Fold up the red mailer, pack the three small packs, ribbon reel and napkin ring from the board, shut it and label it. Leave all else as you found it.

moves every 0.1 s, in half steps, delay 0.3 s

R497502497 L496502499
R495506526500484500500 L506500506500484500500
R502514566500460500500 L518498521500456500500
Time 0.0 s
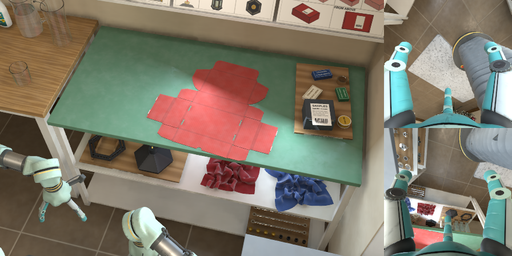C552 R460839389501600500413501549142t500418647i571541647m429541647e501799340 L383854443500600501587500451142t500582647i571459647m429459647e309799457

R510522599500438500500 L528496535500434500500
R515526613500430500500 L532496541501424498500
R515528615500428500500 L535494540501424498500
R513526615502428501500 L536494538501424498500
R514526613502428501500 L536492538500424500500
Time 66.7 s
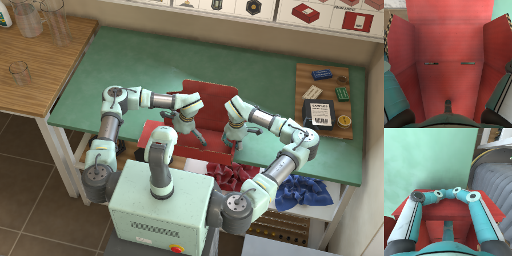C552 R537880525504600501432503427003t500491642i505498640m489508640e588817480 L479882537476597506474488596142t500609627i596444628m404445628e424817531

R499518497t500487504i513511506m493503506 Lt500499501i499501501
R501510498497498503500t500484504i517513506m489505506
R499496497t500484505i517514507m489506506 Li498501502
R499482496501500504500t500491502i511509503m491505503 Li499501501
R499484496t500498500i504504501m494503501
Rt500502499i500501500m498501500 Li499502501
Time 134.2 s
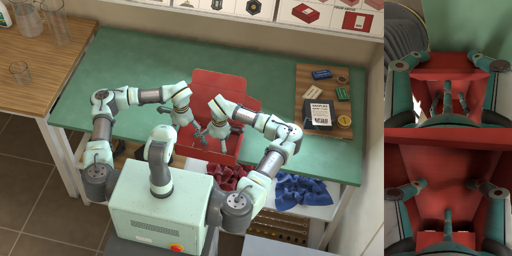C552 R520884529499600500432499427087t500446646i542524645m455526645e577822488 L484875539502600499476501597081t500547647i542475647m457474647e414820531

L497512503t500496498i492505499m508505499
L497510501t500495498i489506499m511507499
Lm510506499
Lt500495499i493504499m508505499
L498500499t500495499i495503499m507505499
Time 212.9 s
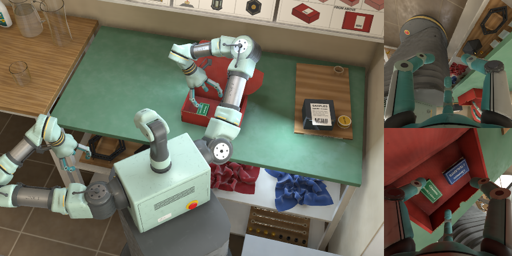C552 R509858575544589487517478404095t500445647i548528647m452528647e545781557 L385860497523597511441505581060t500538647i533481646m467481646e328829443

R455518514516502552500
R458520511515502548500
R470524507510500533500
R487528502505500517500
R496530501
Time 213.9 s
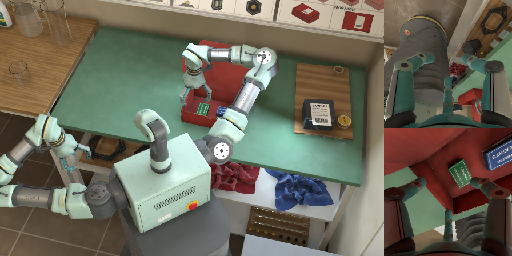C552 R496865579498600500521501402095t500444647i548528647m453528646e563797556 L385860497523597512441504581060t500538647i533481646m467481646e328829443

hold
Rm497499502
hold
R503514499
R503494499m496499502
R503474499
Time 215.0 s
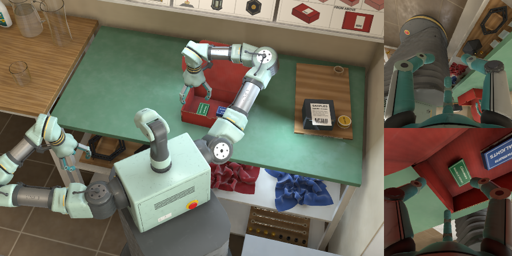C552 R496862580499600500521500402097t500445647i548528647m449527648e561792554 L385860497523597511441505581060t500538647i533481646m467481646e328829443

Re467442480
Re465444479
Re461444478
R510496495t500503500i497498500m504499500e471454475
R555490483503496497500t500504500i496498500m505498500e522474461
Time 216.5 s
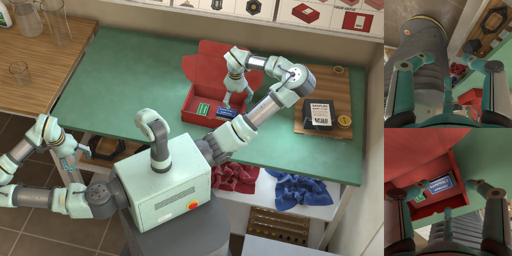C552 R545856566505600505536503407073t500454646i538522646m463522646e586779511 L385860497523597511441505581060t500538647i533481646m467481646e328829442

R656484497498480495500
R656486508498478495500
R654488520497476497500
R653490536499474496500
R648494550500472494500
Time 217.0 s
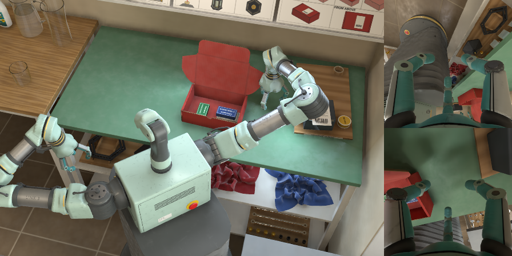C552 R580853564505600505550501413077t500453646i540523646m460523646e590780494 L385860497523597511441504581060t500538647i533481646m467481646e328829443

R638498565502470488500
R629500579504468482500
R618504592510466472500
R609506602516466461500
R601512605524466445500
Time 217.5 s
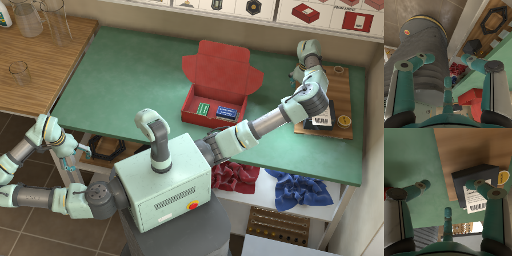C552 R613853577509599507568499427078t500453646i541524646m460523646e592786505 L385860497523597511441504581060t500538647i533481646m467481646e328829443

R595514603530468432500e510542533
R585514591534470421500e509532516
R574512579537476418500
R547508554528482438500
R519502530518488468500
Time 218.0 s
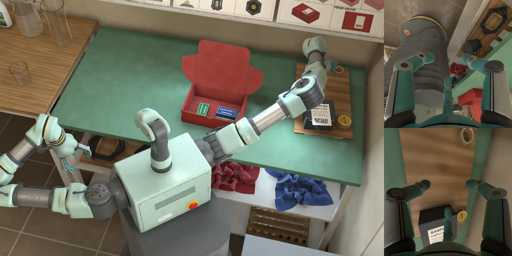C552 R637856600545585529579477444078t500453646i541524646m460523646e593795516 L385860497523597511441504581060t500538647i533481646m467481646e328829443

hold
R498494499503498497500
hold
R499496497
R501498498
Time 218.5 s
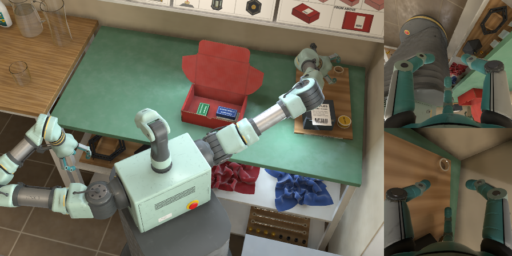C552 R644857608562565543576463447078t500453646i541524646m460523646e594797517 L385860497523597511441504581060t500538647i533481646m467481646e328829443

R507512515505500493500
R520530539510500484500
R528548559514498477500
R532554566517498476500
R534548561515498480500
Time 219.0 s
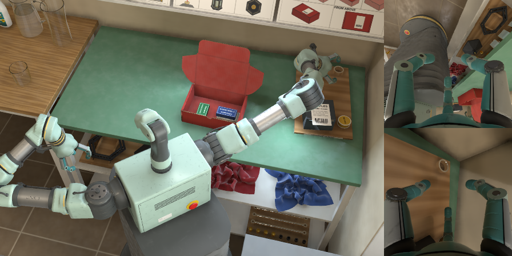C552 R645859611565561545574461446078t500453646i541524646m460523646e594800520 L385860497523597511441504581060t500538647i533481646m467481646e328829443

R535540552512498483500
R537530540
R537526532505498493500
R539520527
R540520525
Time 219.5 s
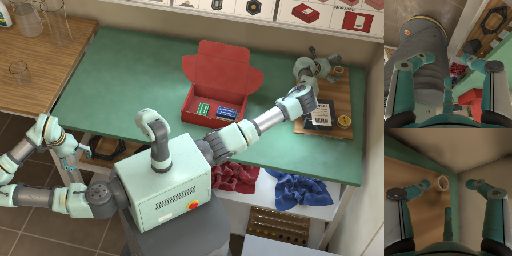C552 R654870625572547551569456443078t500453646i541524646m460523646e594820530 L385860497523597511441504581060t500538647i533481646m467481646e328829443

R540518525
R540520525
R528518516
hold
hold
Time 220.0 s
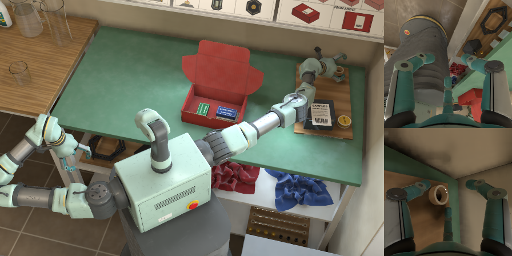C552 R663876632572546552569456443078t500453646i541524646m460523646e590840538 L385860497523597511441504581060t500538647i533481646m467481646e328829443

R499498497t500501500i499499500m501499500
Rt500510500i491495500m509495500
Rt500512500i490494500m510494500
Rt500511500i490494500m510494500
Rt500511500i490494500m510494500
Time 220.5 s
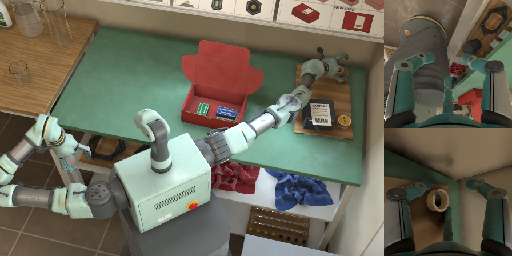C552 R665878633572546552569456443073t500456646i539523646m461523646e586844542 L385860497523597511441504581060t500538647i533481646m467481646e328829443

Rt500511500i490494500m510494500
Rt500510500i490494500m510494500
Rt500501499i498499499m503497498
Rt500504497i496498497m508492495
Rt500508495i493496495m512489493
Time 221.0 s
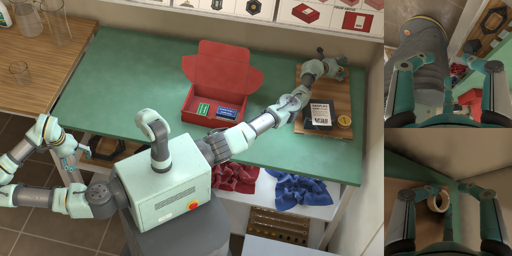C552 R665878633572546552569456443044t500471647i524514647m473518648e586844542 L385860497523597511441504581060t500538647i533481646m467481646e328829443

Rt500510496m511490495
Rt500512497i493496498m511489496
Rm509488496
Rt500511497
hold
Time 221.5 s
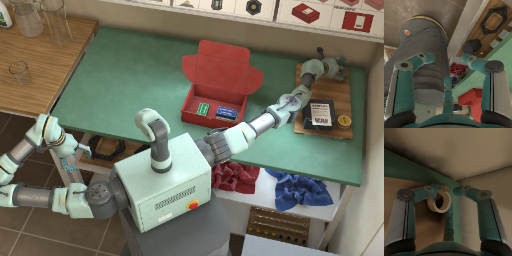C552 R665878633572546552569456443036t500470646i516509642m476518645e586844542 L385860497523597511441504581060t500538647i533481646m467481646e328829443

Rm509486496
hold
hold
hold
hold
Rm509485495
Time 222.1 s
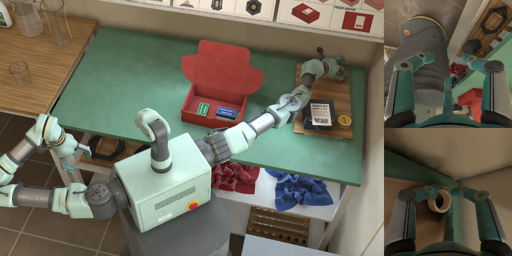C552 R665878633572546552569456443034t500471646i514508642m476518646e587844542 L385860497523597511441504581060t500538647i533481646m467481646e328829443

R499488496
R498478495
R491470490
R479470480
R467474474
R459476471
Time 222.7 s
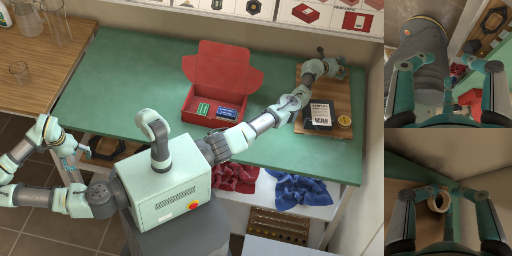C552 R665876633572546552569456443034t500471646i514508642m475517646e588842541 L385860497523597511441505581060t500538647i533481646m467481646e328829443

R452474468
R439466455
R428458445
R424454438m509485495
R424454439
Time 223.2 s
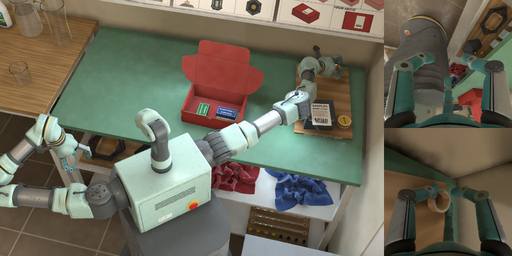C552 R657870628573545552569455443034t500471646i514508642m475517646e594821531 L385860497523597511441504581060t500538647i533481646m467481646e328829442

R423454441
R421454443
R420450444499502502500
R434458453
R461472473
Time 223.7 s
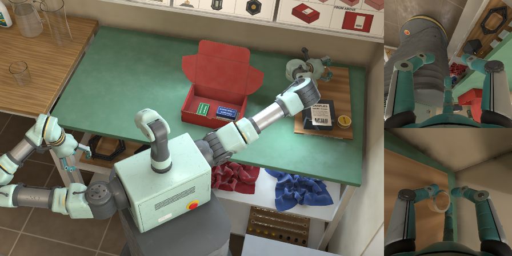C552 R639861614572545552569455443034t500471646i514508642m475517646e592797522 L385860497523597511441504581060t500538647i533481646m467481646e328829443

R484486490
Rm508485495
R500496500
hold
hold
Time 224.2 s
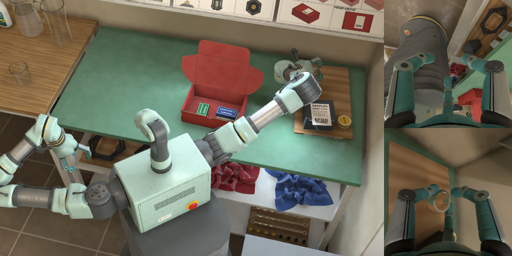C552 R629855607573546551569456442034t500471646i514508642m475517646e590790518 L385860497523597511441504581060t500538647i533481646m467481646e328829443

hold
R497494497
hold
hold
hold
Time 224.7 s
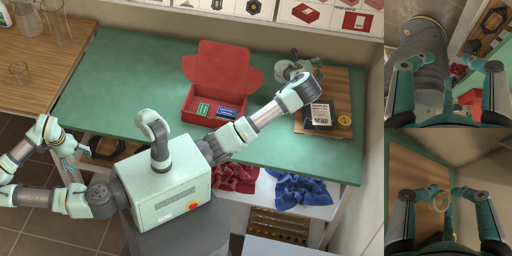C552 R629855607573546551569456442035t500471646i514508642m473516647e590790518 L385860497523597511441504581060t500538647i533481646m467481646e328829443

R463472466492512523500
R426452432482526545500e473432463
R398432405481534555500e462414446
R390434396482536553500e462424446
R391440394487540544500m511486495
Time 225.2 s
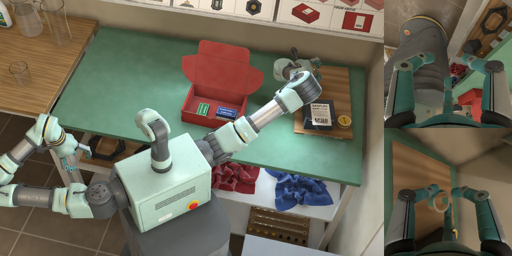C552 R623852602570557544569461439035t500471646i514508642m473516647e588783514 L385860498523597511441505581060t500538647i533481646m467481646e328829443

R388448397489542537500e475454457
R379460403493544527500e489480471
R372470411493544521500e501498492
R361484424493542513500e485492524
R353500440496542505500e465480558
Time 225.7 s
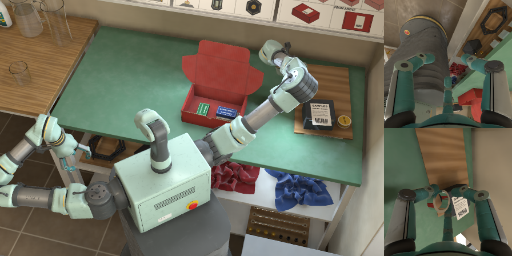C552 R597840578557580518558477422035t500471646i514508642m473516647e581770503 L385860497523597511441504581060t500538647i533481646m467481646e328829443

R346518461494540498500e444478593
R345532477493538495500e428486621
R346546493492534493500
R348556504493530491500e409522657
R363568511494526492500e410544655
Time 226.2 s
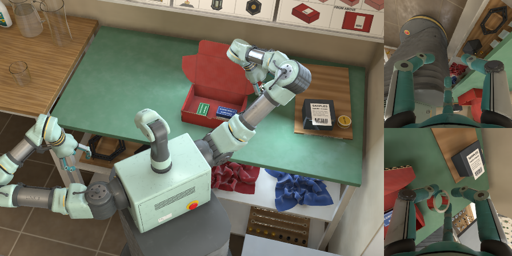C552 R564841566556583498532475409035t500471646i514508642m473516647e572767516 L385860497523597511441504581060t500538647i533481646m467481646e328829443

R380578515494522494500
R422586511497516497500
R463586504
R492572499
R501554498
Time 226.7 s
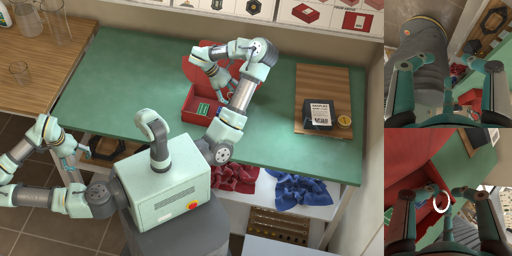C552 R534856568561577482512469406035t500471646i514508642m473516647e552774548 L385860497523597511441505581060t500538647i533481646m467481646e328829443

R501540498499500502500
R501536498
R501524498m512486494
Rt500508498m511490496
R501500498t500503499m504496499
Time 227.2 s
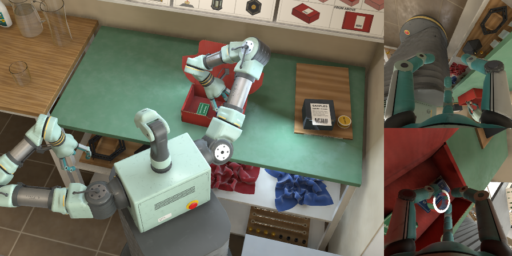C552 R533869568560578481511469406035t500471646i514508642m473516647e550783555 L385860497523597512441504581060t500538647i533481646m467481646e328829443

Rt500499500i501500500m499500500
Rt500498500i502501500m497500500
Rt500497500i503502501m496501500
Rt500496500i504503501m496501500
Rt500489500i516510503m491505500
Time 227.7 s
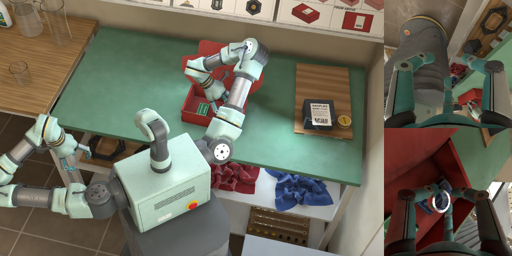C552 R533871568560578481511469406038t500469646i514508642m472517647e550784556 L385860497523597511441504581060t500538647i533481646m467481646e328829443

Rt500491500i518510503m494504500
Rt500494500i516509503m496503500
Ri510505502
hold
hold
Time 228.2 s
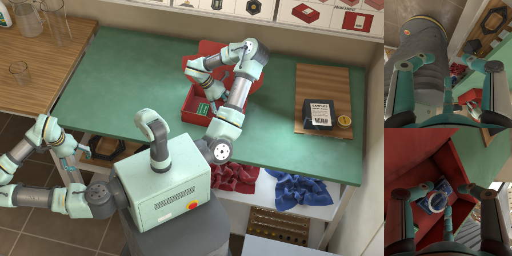C552 R533871568560578481511469406063t500459647i531518645m464521647e550784556 L385860497523597511441505581060t500538647i533481646m467481646e328829443

Ri501501500
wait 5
R503500499
hold
hold
hold
R501482498
R501466498
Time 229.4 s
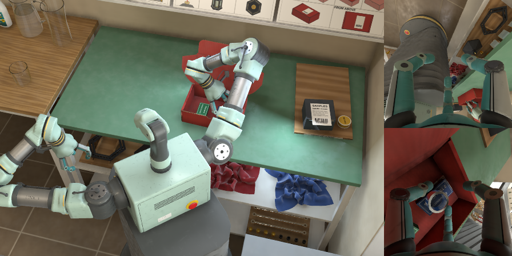C552 R533871568560578481511469406067t500458647i536521646m464521647e551784556 L385860497523597511441504581060t500538647i533481646m467481646e328829443

R501452498
R506448496501500503500t500498500i502501500m498501500e513476475
R528456493504498512500e560490455
R551468486508496526500t500498500e610516435
R570480480510496533500e638534415
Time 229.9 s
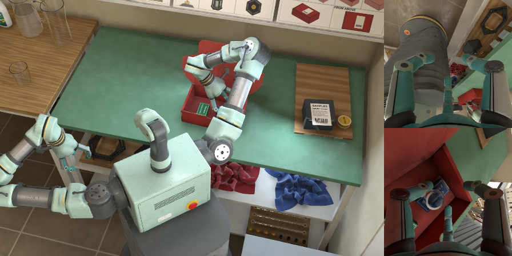C552 R533864568560578482511469406068t500458647i536521646m464521647e551780552 L385860497523597511441505581060t500538647i533481646m467481646e328829443

R573482479511496536500
R572484481510496533500
R570486482507494528500e590530400
R572486483506494525500e566508396
R576486482507494523500e547490389
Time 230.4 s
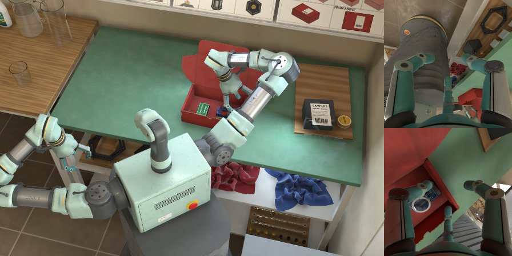C552 R547859565539592489520480404071t500457647i537522646m463522647e580787532 L385860497523597512441504581060t500538647i533481646m467481646e328829443

R590484479508494526500e543492377
R608484476508494526500e539500372
R624484473507492523500e532508378
R636488474505492521500
R642490476504490514500
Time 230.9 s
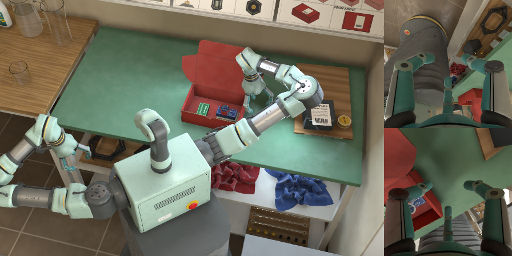C552 R565857561518598496529491405071t500457647i537522646m463522647e593788505 L385860497523597511441505581060t500538647i533481646m467481646e328829443

R645492479503490510500
R646494481501490503500
R646496483503490499500
R646500483503490497500
R645502485506488494500e511520500
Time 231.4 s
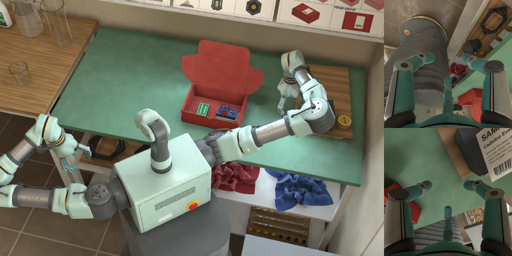C552 R598855556506600500536498407071t500457647i537522646m463522647e596789486 L385860497523597511441505581060t500538647i533481646m467481646e328829443

R646506488506488494500e514530507
R644508489510488495500e516532516
R646510489514490496500
R645512491518490498500
R616510494516492497500
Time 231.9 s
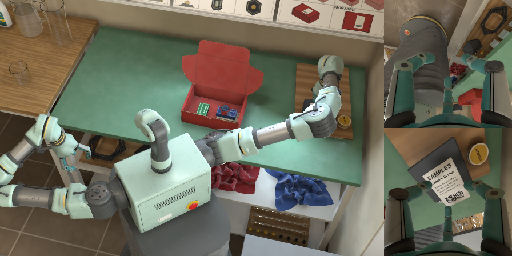C552 R632857553508600505544501410071t500457647i537522646m463522647e599794486 L385860497523597511441504581060t500538647i533481646m467481646e328829443

R565506495510494497500
R522500499
hold
hold
hold
